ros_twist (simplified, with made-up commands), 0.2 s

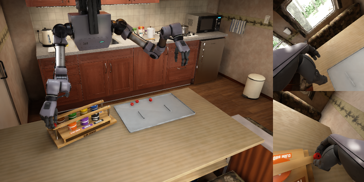R 550 -378 965, 0 0 -100, 87 -49 0, 17, tips 14 30 124, 22 63 125, 5 62 124, -12 41 58, -27 39 52. L 539 459 1214, 0 0 -100, -100 -1 0, 66, tips 15 -6 125, 24 -88 125, 5 -87 126, -11 -40 66, -27 -38 59. Base. Camera 1556 -330 1673, -80 37 -48, 42 91 1

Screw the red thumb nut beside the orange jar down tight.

right_twist: {linear: {x: 0.000, y: -0.002, z: 0.000}, angular: {x: 0.00, y: 0.00, z: -1.97}}
right_gripper: {position: 0.003}
right_thumb: {thumb_x: 0.001, thumb_y: -0.005, thumb_z: 0.005}
right_index: {index_x: 0.000, index_y: 0.002, index_z: 0.005}
right_middle: {middle_x: 0.000, middle_y: 0.006, middle_z: 0.005}
right_ring: {ring_x: -0.001, ring_y: 0.005, ring_z: -0.005}
right_little: {little_x: -0.001, little_y: 0.005, little_z: -0.010}
left_twist: {linear: {x: 0.000, y: 0.000, z: 0.000}, angular: {x: 0.00, y: 0.00, z: 0.00}}
left_gripper: {position: 0.066}
left_thumb: {thumb_x: 0.000, thumb_y: 0.000, thumb_z: 0.000}
left_index: {index_x: 0.000, index_y: 0.000, index_z: 0.000}
left_middle: {middle_x: 0.000, middle_y: 0.000, middle_z: 0.000}
left_ring: {ring_x: 0.000, ring_y: 0.000, ring_z: 0.000}
left_little: {little_x: 0.000, little_y: 0.000, little_z: 0.000}
cmd_vel: {linear: {x: 0.000, y: 0.000}, angular: {z: 0.00}}
